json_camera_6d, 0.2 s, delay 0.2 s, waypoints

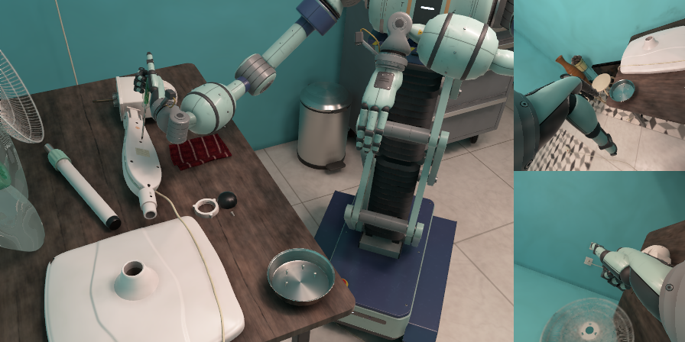R -341 -250 1401, -93 -38 4, 26 -57 78, 0, tips 66 95 80, 22 48 69, 5 47 68, -12 45 66. L 243 -88 1174, 0 77 64, 37 -59 71, 96, tips 15 12 123, 21 -106 124, 4 -106 125, -13 -107 122. Camera 982, 0 -77 -64
{"right": {"position": [-0.341, -0.250, 1.401], "rotation": [0.273, -0.733, -0.623, 0.261, -0.567, 0.781], "gripper": 0.000, "thumb": [0.066, 0.095, 0.080], "index": [0.022, 0.048, 0.069], "middle": [0.005, 0.047, 0.068], "ring": [-0.012, 0.045, 0.066]}, "left": {"position": [0.243, -0.088, 1.174], "rotation": [-0.927, -0.236, 0.291, 0.374, -0.592, 0.714], "gripper": 0.096, "thumb": [0.015, 0.012, 0.123], "index": [0.021, -0.106, 0.124], "middle": [0.004, -0.106, 0.125], "ring": [-0.013, -0.107, 0.122]}}

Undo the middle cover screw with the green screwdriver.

{"right": {"position": [-0.341, -0.252, 1.410], "rotation": [0.256, -0.735, -0.628, 0.397, -0.512, 0.762], "gripper": 0.000, "thumb": [0.063, 0.097, 0.080], "index": [0.023, 0.047, 0.065], "middle": [0.005, 0.046, 0.064], "ring": [-0.012, 0.045, 0.062]}, "left": {"position": [0.242, -0.088, 1.175], "rotation": [-0.927, -0.236, 0.291, 0.374, -0.592, 0.714], "gripper": 0.096, "thumb": [0.015, 0.012, 0.123], "index": [0.021, -0.106, 0.124], "middle": [0.004, -0.106, 0.125], "ring": [-0.013, -0.107, 0.122]}}
